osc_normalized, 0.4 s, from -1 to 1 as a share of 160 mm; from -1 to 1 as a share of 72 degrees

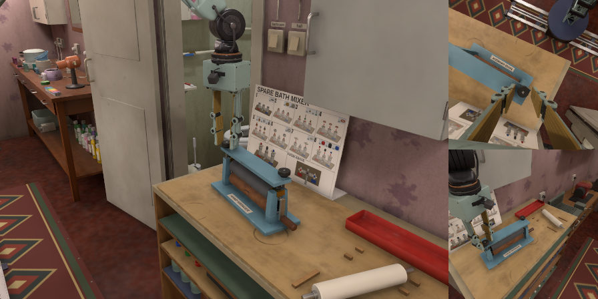R 806 -271 184, 0 0 -100, -24 97 0, 48. Base. Camera 151 -1112 591, 56 73 -38, 79 -61 0

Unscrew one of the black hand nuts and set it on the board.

[0.000, 0.000, 0.000, 0.000, 0.000, 0.000, 1.00, 0.000, 0.000, 0.000]
